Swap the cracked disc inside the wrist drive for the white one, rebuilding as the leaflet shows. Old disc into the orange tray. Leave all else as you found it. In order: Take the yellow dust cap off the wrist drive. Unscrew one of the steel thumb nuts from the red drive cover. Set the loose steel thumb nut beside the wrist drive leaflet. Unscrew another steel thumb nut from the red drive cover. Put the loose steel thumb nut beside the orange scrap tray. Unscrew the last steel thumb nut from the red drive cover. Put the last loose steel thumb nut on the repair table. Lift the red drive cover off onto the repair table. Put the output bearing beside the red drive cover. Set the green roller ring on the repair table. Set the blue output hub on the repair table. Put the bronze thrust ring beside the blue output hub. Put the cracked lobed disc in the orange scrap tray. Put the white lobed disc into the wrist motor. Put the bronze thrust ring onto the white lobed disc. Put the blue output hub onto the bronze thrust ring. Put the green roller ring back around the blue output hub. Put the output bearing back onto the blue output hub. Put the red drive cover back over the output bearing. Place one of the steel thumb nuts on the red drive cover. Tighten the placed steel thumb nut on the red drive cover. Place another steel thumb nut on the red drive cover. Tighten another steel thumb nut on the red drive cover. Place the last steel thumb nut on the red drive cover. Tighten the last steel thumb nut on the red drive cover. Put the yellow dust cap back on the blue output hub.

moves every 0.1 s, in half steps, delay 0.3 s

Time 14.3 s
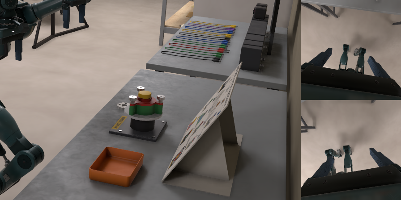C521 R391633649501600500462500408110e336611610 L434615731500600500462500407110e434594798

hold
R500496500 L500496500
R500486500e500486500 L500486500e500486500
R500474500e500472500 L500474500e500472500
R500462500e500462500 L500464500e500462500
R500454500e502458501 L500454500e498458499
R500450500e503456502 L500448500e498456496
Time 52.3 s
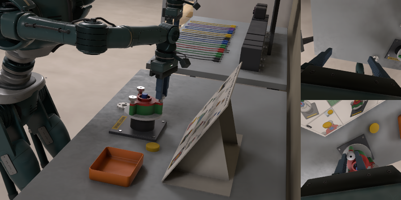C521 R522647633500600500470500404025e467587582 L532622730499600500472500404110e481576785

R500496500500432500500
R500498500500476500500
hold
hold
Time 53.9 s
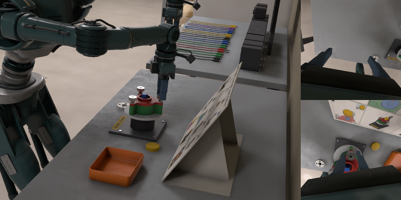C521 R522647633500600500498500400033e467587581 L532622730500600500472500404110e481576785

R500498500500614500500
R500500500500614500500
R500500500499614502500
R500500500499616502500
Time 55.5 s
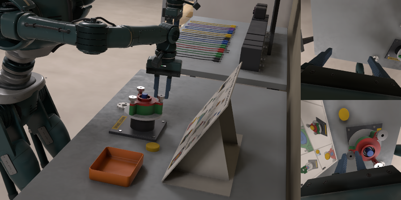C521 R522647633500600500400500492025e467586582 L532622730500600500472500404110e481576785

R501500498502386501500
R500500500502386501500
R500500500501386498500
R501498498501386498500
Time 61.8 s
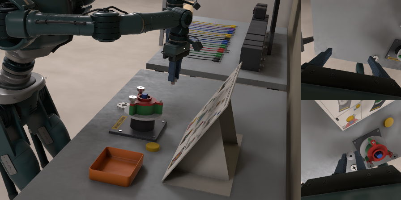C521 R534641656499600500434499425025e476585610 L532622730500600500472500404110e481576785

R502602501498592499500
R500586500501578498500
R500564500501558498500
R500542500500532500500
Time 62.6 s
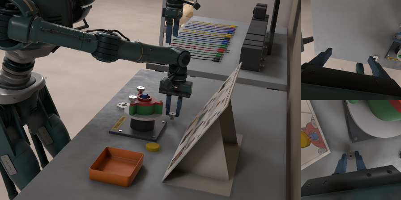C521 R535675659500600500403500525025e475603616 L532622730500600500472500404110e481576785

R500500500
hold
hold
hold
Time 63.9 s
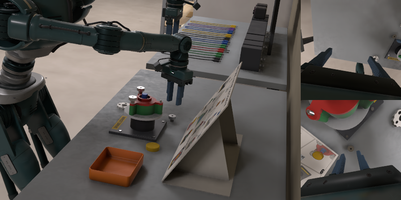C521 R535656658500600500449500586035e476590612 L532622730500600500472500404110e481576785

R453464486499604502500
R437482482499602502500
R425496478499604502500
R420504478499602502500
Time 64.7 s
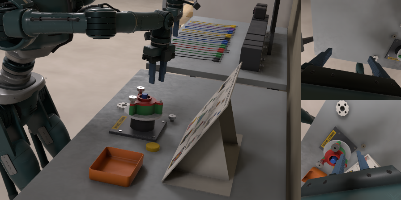C521 R513641653501600500585500552035e470577589 L532622730500600500472500404110e481576785

R493502500
hold
hold
R500504500500514500500
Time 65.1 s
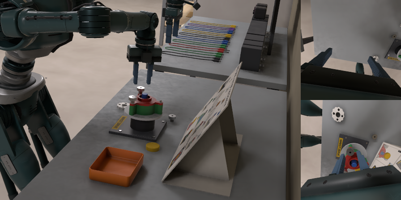C521 R505642650500600500598500520035e468576586 L532622730500600500472500404110e481576785

R500506500500528500500
R500508500500536500500
R500508500500540500500
R500512500500536500500
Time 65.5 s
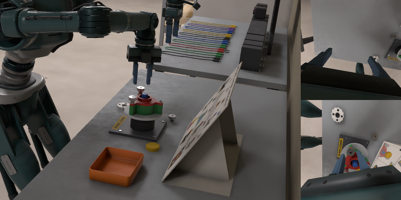C521 R505643651500600500599500513035e468576586 L532622730500600500472500404110e481576785

R500516500500526500500
R500518500500514500500
R500520500500504500479
hold
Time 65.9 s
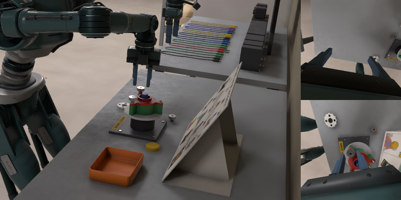C521 R505645651500600500599500486035e468577586 L532622730500600500472500404110e481576785

R500504500500500500500
hold
hold
hold
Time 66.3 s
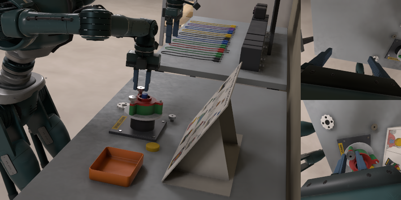C521 R505648651500600500598500482025e469578586 L532622730500600500472500404110e481576785

R502500501501452498500
R502500501503402500500
R502500501503384500500
R500500500501382498500
R500500500501382498500
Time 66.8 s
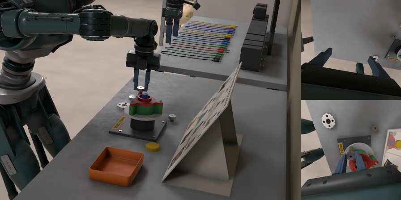C521 R505648651500600500600500507025e469579586 L532622730500600500472500404110e481576785

R500500500502384501500
R500500500502382501500e500500500
R500500500503382500500
R500500500503384500500
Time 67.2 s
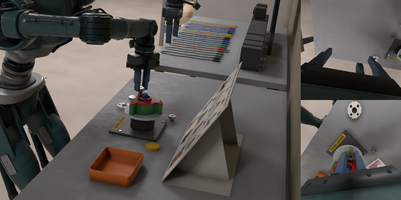C521 R505648651500600500558500581025e469581585 L532622730500600500472500404110e481576785

R500500500503384500500
R500500500503384500500
R500500500502382501500
R501500498502382501500
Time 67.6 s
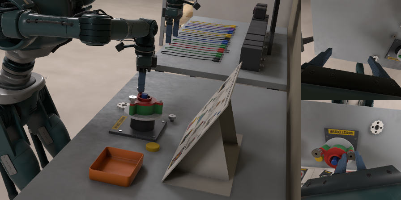C521 R505648651500600500474500596025e469582585 L532622730500600500472500404110e481576785

R501500498502384501500
R501500498502384501500
R501500498502384501500e498498496
R501500498502384501500
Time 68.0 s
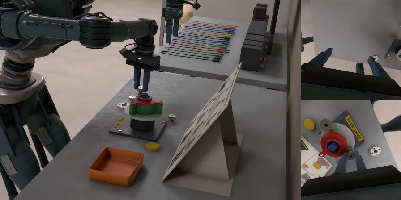C521 R505648651500600499409500541025e469584585 L532622730500600500472500404110e481576785

R501500498502384501500
R501500498502384501500
R501500498502382501500
R501500498500382500500
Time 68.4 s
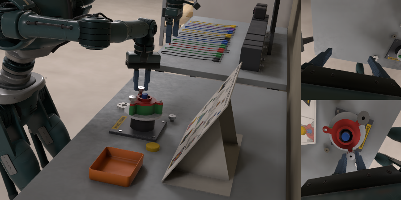C521 R505648651501600500411501455025e469584585 L532622730500600500472500404110e481576785

R501500498500384500500
R503500500500384500500
R503500500500384500500e500498500
R503500500502382501500
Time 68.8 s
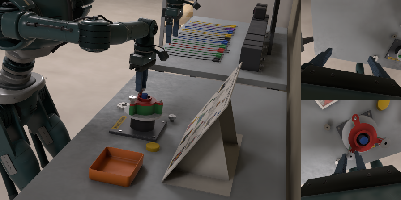C521 R505648651500600500479500402025e469586585 L532622730500600500472500404110e481576785

R503500500502392501514
R503500500503432500508
hold
R497500500500496500500
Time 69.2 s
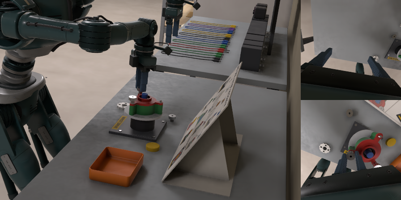C521 R505648651500600500561500421027e469586585 L532622730500600500472500404110e481576785

R499500502500508500500
R499500502500550500500
R500500500500592500500
R500500500497612500500
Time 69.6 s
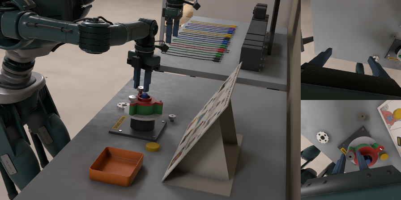C521 R505648651500600500575500434033e469586584 L532622730500600500472500404110e481576785

R500500500497616500500e500490503
R500500500500618500500
R500498500500616500500
R500498500500618500500
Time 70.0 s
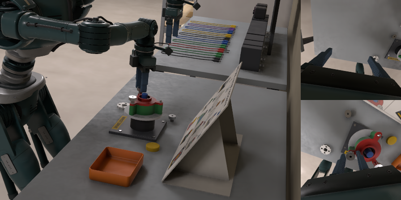C521 R505648651500600500517500401033e469585585 L532622730500600500472500404110e481576785

R500500500498618499500
R500502500497616500500
R500500500499616502500
R500500500500616500500
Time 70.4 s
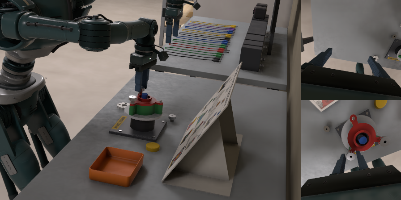C521 R505648651500600500434500425033e469584585 L532622730500600500472500404110e481576785

R500500500498618499500
R500500500498616499500
R500500500498616499500
R500500500500616500500e500486503
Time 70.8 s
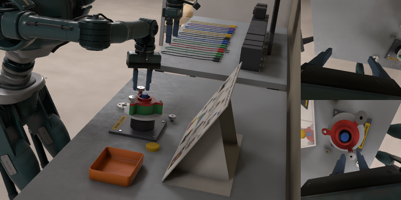C521 R505648651500600500400500504033e469584585 L532622730500600500472500404110e481576785

R500500500500616500500
R500500500497616500500
R500500500499616502500
R500500500500616500500
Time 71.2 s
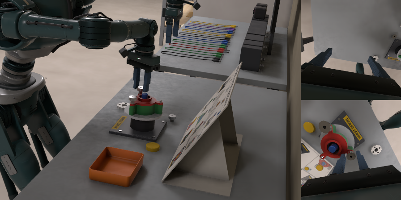C521 R505648651500600500440500580033e469582585 L532622730500600500472500404110e481576785

R500500500498618499500
R500500500497616500500
R500500500497618500500
R500500500498618499500
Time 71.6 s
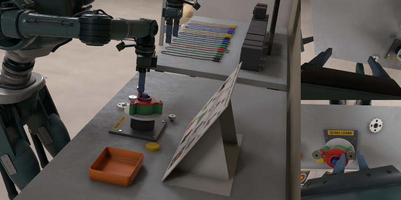C521 R505648651500600500523500597033e469581585 L532622730500600500472500404110e481576785

R500500500500616500500
R500500500500616500500
R500500500500608500481
R500500500500568500500
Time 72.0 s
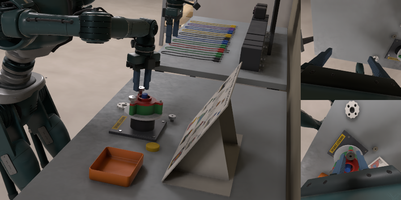C521 R505648651500600500590500543033e469579586 L532622730500600500472500404110e481576785

R500500500499524502500
hold
R500498500500500500500
hold
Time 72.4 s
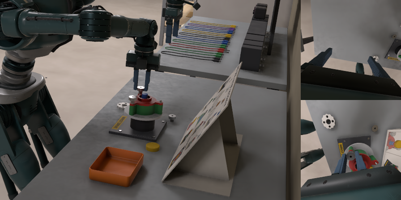C521 R505648651500600501598500482025e469578586 L532622730500600500472500404110e481576785

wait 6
R500496500500450500500
R500496500500402500500
R500496500501386498500
R500496500503384500500
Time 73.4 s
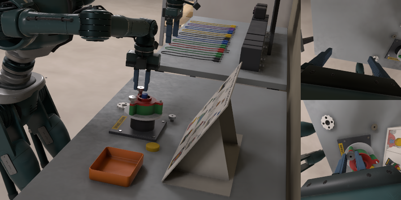C521 R505648651500600500599500486025e469579586 L532622730500600500472500404110e481576785

R500496500502382501500e500502500
R500496500500382500500
R500496500501384498500
R500496500503384500500
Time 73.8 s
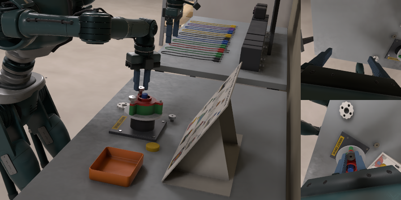C521 R505648651500600500575500567025e469580585 L532622730500600500472500404110e481576785

R500496500503384500500
R500496500503382500500
R500496500502382501500
R500496500502384501500e500498500
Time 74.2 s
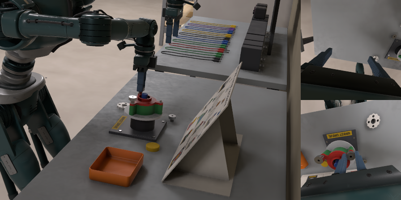C521 R505648651500600500485500599025e469582585 L532622730500600500472500404110e481576785

R500496500503384500500
R500496500502384501500
R500496500502382501500
R500496500502384501500
